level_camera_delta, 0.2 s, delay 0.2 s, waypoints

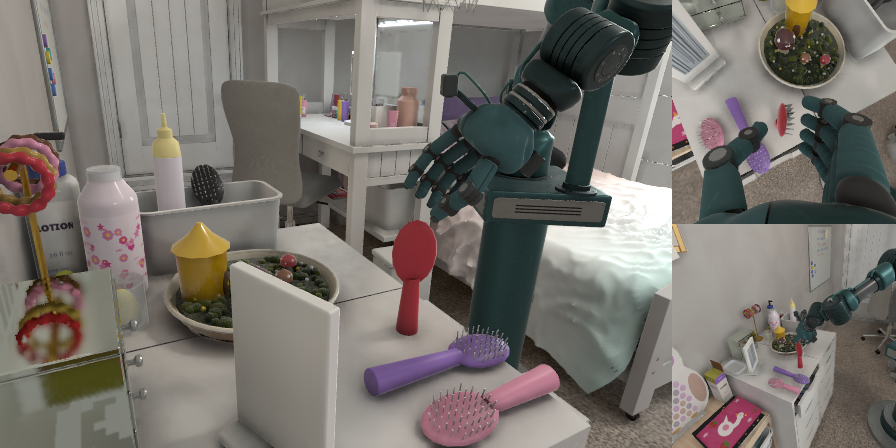R 142 178 587, -61 79 6, -3 -9 100, 40, tips 0 -30 144, 35 28 147, 12 28 147, -12 28 147, -35 28 147. Camera 384, 1 35 94, 100 -3 0

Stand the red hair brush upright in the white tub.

R497506500500500500499t500500500i500500500m500500500r500500500l500500500
